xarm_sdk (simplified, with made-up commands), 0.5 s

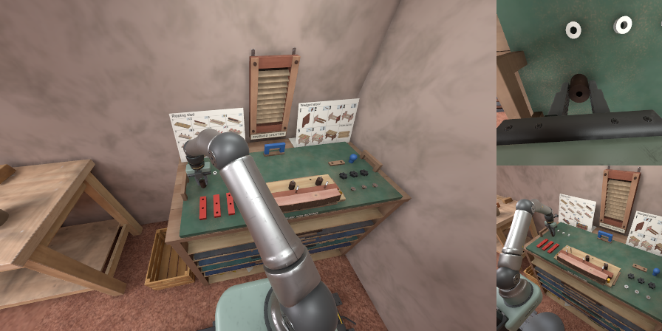R 618 263 55, 0 0 -100, -1 -100 0, 29. Base. Camera 14 135 718, 71 -14 -69, -19 -98 0
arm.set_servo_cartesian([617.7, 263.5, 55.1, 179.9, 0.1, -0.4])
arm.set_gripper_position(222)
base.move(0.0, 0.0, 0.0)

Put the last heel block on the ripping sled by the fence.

arm.set_servo_cartesian([611.9, 248.7, 127.6, 179.9, 0.1, -0.4])
arm.set_gripper_position(1)
base.move(0.0, -0.1, 0.0)
